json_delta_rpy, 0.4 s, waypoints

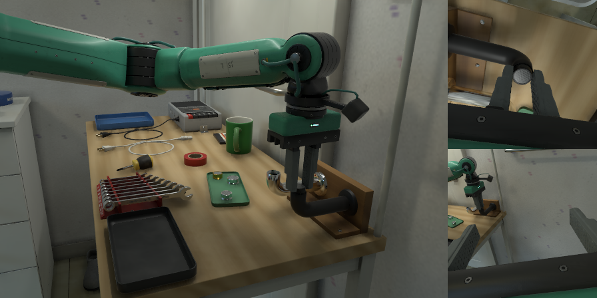R 613 -75 321, 40 91 -7, 92 -39 8, 110. L 605 527 103, 0 0 -100, -65 -76 0, 23. Camera 718 -47 354, -38 87 -32, 91 41 1

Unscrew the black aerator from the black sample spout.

{"right": {"position": {"x": -0.3, "y": -0.2, "z": 0.1}, "rotation": {"roll": 0.1, "pitch": -0.1, "yaw": 0.0}}, "left": {"position": {"x": -0.9, "y": -1.1, "z": 0.6}, "rotation": {"roll": 0.4, "pitch": 0.2, "yaw": 48.4}, "grip": 0.00}}
